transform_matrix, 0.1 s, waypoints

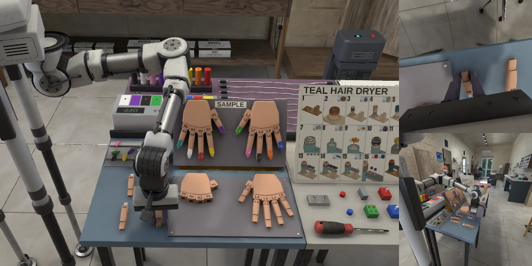R 442 -409 874, 1 0 -100, -97 25 -1, 23. Base. Camera 350 -989 1665, 26 73 -64, 95 -32 2
matrix: -0.250 -0.968 0.006 0.442 -0.968 0.250 0.003 -0.409 -0.005 -0.005 -1.000 0.874; gripper: 0.023
base: 0.000 0.000 0.000

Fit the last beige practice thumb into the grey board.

matrix: -0.251 -0.968 0.004 0.442 -0.968 0.251 0.002 -0.410 -0.002 -0.003 -1.000 0.875; gripper: 0.000
